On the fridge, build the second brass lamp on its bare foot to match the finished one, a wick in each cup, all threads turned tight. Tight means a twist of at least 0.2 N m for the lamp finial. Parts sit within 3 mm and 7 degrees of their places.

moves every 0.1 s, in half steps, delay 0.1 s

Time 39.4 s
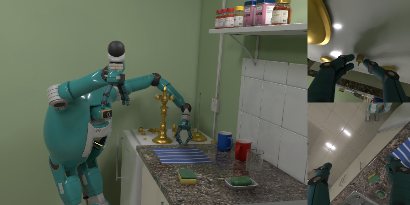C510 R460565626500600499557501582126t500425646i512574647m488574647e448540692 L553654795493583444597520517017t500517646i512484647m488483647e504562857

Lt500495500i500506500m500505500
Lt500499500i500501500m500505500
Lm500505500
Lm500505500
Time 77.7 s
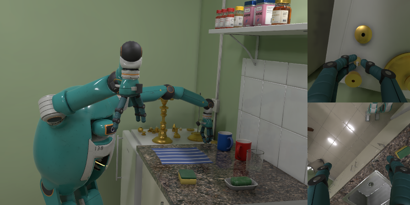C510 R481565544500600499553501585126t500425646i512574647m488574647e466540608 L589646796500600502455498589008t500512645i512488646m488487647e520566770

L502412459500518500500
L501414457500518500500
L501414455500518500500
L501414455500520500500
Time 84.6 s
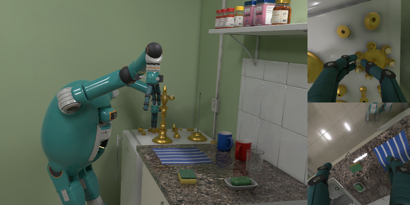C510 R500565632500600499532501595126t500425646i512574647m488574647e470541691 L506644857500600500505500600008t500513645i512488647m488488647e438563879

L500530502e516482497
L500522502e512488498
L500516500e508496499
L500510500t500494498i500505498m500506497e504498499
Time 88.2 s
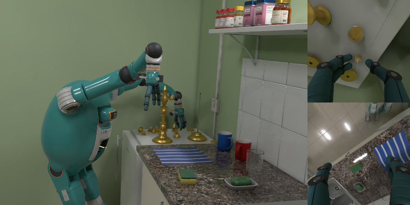C510 R500565632500600499532501595126t500425646i512574647m488574647e470540691 L556652892517598507448502586031t500524646i512477647m488477647e483564862

hold
L500500500
Lt500495500i500505500m500504500
Lt500494500m500505500
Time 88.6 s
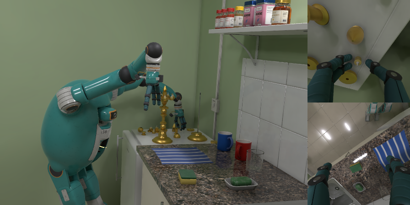C510 R500565632500600499532501595126t500425646i512574647m488574647e470540691 L556653892517598507448502586029t500524646i512477647m488477647e483564862

Lt500494500i500505500m500505500
Lt500494500i500505500m500505500
Lt500494500i500505500m500505500
Lt500494500i500505500m500505500
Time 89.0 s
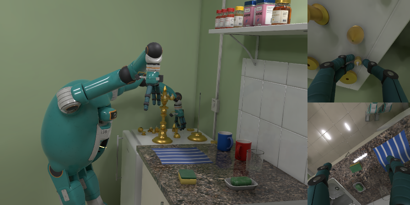C510 R500565632500600499532501595126t500425646i512574647m488574647e470540691 L556653892517598508448502586015t500516646i512483647m488483647e483564862

Lt500494500i500505500m500505500
Lt500496500i500505500m500505500
Lt500498499i500501499m500501499
Lt500495497i500503498m500504498
Lt500491496i500505497m500506497
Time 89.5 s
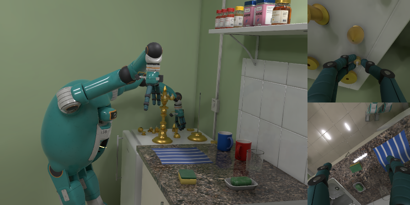C510 R500565632500600499532501595126t500425646i512574647m488574647e470540691 L556653892517598508448502586010t500513646i512486647m488486647e483564862

Lt500490495i500507497m500508497
Lt500491496i500507498
hold
Lt500492497
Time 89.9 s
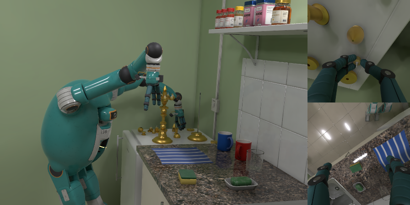C510 R500565632500600499532501595126t500425646i512574647m488574647e470540691 L556653892517598508448502586008t500512645i512487646m488486647e483564862

hold
hold
L492478503500498500500
L483454507
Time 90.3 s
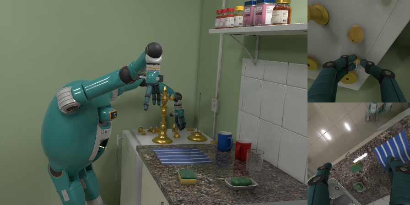C510 R500565632500600499532501595126t500425646i512574647m488574647e470540691 L555653892517598508448502586008t500512645i512487647m488486647e482563863

L460444515498496500500
L436446518498494502500
L421454513498494502500
L415466500498492502500
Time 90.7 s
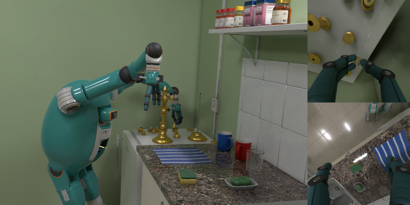C510 R500565632500600499532501595126t500425646i512574647m488574647e470540691 L545641895516598507445503584008t500512645i512487647m488486647e466557871

L413482478498492502500
L418494458498490502500
L422502446498490502500
L426508441498490502500
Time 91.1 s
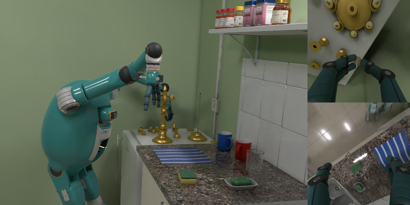C510 R500565632500600499532501595126t500425646i512574647m488574647e470540691 L527638889515599508439503579008t500512645i512487647m488486647e446555877

L427512439498488502500
L427514439498484500500e438498502
L426516441500480500500e439500500
L428518445500480500500e445496497
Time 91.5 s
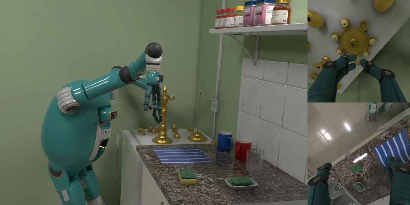C510 R500565632500600499532501595126t500425646i512574647m488574647e470540691 L510640875514599509431504572008t500512645i512487647m488486647e431554877

L440516455502482498500e459494495
L458512468502486498500e471496495
L479506483500492500500
L493502495
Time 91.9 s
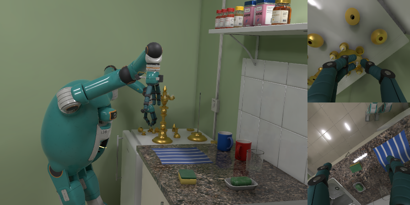C510 R500565632500600499532501595126t500425646i512574647m488574647e470541691 L498643867514598511423504564008t500512645i512487647m488486647e425554876

hold
hold
L498518500
L498534498
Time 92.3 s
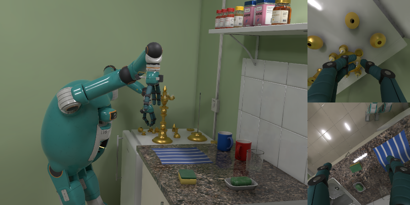C510 R500565632500600499532501595126t500425646i512574647m488574647e470540691 L498643867514598511423504563008t500512645i512487647m488486647e425553877

L498532500
L500522500
L500514500
L500510500t500494498i500505498m500506498
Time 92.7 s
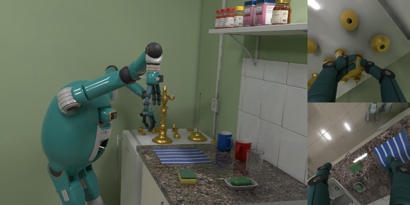C510 R500565632500600499532501595126t500425646i512574647m488574647e470540691 L498650867514598511423504563008t500512645i512487647m488486647e428553877

Lt500498499i500502499m500502499
L500504500t500501500i500499500m500499500
Lt500502500i500497500m500498500
Lt500503500i500496501m500496500
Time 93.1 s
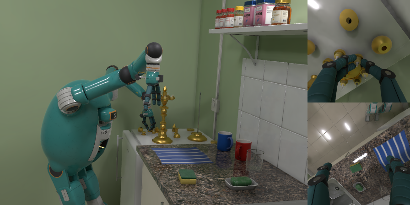C510 R500565632500600499532501595126t500425646i512574647m488574647e470540691 L498651866514598511423504563010t500514646i512487646m488485647e429553877

Lt500504500i500494501m500495500
Lt500509500i500490501m500492500
Lt500507500i500488501m500496500
Li500494500
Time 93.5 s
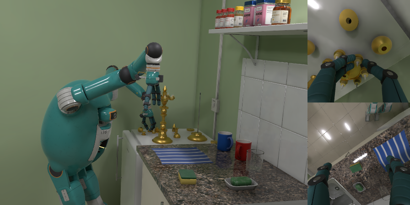C510 R500565632500600499532501595126t500425646i512574647m488574647e470541691 L498651866514598511423504563023t500520646i512481647m488479647e429553877

L500494500i500499500
L500470500i500502500
L498448500e469502499
L498444500e469502497
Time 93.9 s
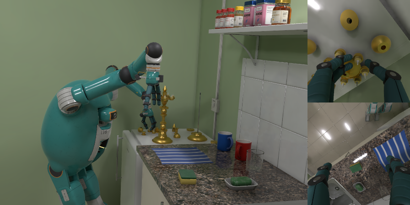C510 R500565632500600499532501595126t500425646i512574647m488574647e470540691 L498647867514598511423504563028t500523646i512478647m488478647e425553877

L500452500e479500497
L500474500
hold
hold
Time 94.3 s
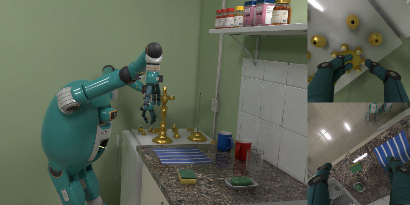C510 R500565632500600499532501595126t500425646i512574647m488574647e470540691 L498638867514598511423504563027t500523646i512478647m488478647e422553876

hold
Lm500499500
Lt500509503i500491503m500491503
Lt500523504i500474504m500474504
Lt500543502i500459502m500460502
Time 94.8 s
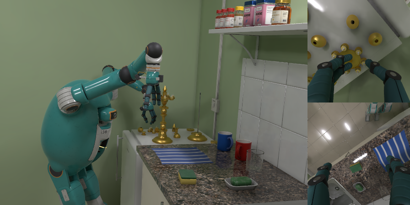C510 R500565632500600499532501595126t500425646i512574647m488574647e470540691 L498638867514598511423504563044t500531648i512470649m488470649e422553876

Lt500541498i500460498m500460498
Lt500529496i500469496m500469496
Lt500516496m500483496
hold
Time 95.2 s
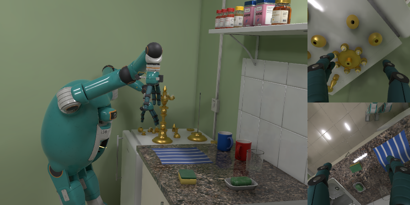C510 R500565632500600499532501595126t500425646i512574647m488574647e470540691 L498638867514598511423504563126t500572647i512428648m488429648e422553876

Li500498499
L506498497500502500500t500496499i500505499m500504499
L524488486502510498500t500488500i500512500m500512500
L545478475503518495500m500512500
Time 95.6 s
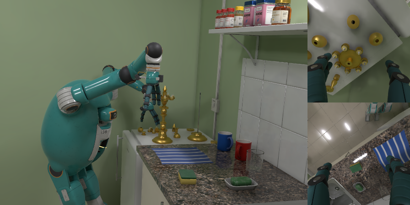C510 R500565632500600499532501595126t500425646i512574647m488574647e470540691 L500637865515598511425504566121t500570646i512432647m488432647e424553876

L563470463505526495500t500490500i500510500m500511500
L574464458507532493500t500493499i500510499m500511499e556506505
L575464460505534491500t500494500i500510500m500511500
L566468467503534491500t500494500i500510500m500512500
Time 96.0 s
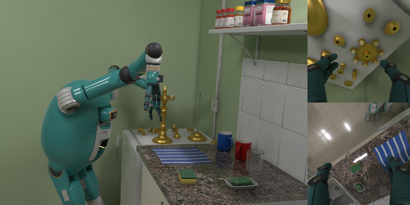C510 R500565632500600499532501595126t500425646i512574647m488574647e470540691 L515630857522597511442504581096t500559646i512445647m488446646e435554877

L553474475503536493500t500494500i500511500m500513497
L542478483503536495500t500493500i500511497m500512493
L533484489501536496500t500492499i500511492m500513487
L525490494499536496500t500491499i500512486m500507491
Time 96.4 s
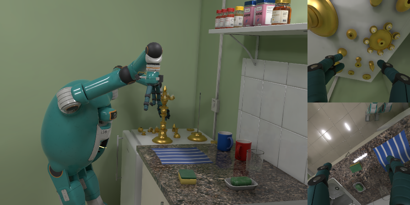C510 R500565632500600499532501595126t500425646i512574647m488574647e470540691 L525625852528596506466504594074t500551646i512458644m488462640e441554877

L518494497500534498500t500491496i500508489m500504493
L516498499500534498500t500491492m500503495
L518504499500536498500t500491489i500502496m500502496e508508501
L519512495499536496500e510508500
